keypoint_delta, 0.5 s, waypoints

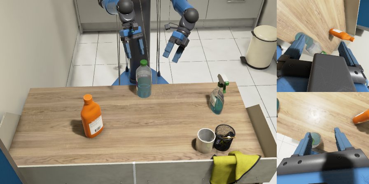R -31 854 1101, 19 87 -46, -84 -10 -53, 61. L 143 896 1121, -44 70 -56, -51 -71 -48, 94. Camera 1169, -1 71 70, 100 2 0

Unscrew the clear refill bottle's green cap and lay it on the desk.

R499499499501502503502502501 L467574570442514582520446400
